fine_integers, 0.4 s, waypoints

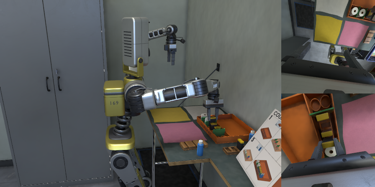R 517 -15 84, 1 -11 -99, -100 -5 0, 36. L 310 258 388, 0 0 -100, 0 -100 0, 110. Base. Camera -30 -1273 674, 8 95 -31, 100 -9 -1
51707,-1520,8414,22206,-21181,1223,3560,31045,25804,38770,-31414,-1,-5,11000,0,0,0

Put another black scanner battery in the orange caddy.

51705,-1529,7885,22229,-21169,1238,2960,31041,25805,38767,-31415,-1,-4,11000,-3,-5,-4
